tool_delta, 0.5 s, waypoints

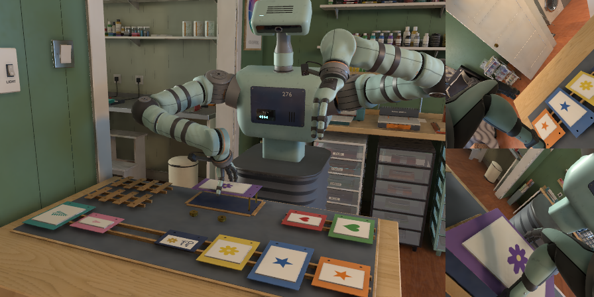R 17 427 1184, 5 100 2, 38 -4 92, 81, tips 13 -21 97, 18 100 98, 3 100 100. L 219 169 857, 0 100 0, 39 0 92, 81, tips 13 10 103, 18 -89 104, 3 -90 105. Base. Camera 1267, 0 24 97, 100 -2 0

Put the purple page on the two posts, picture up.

R500499508t500502501i500498500m500497501 L500500500 B500500500
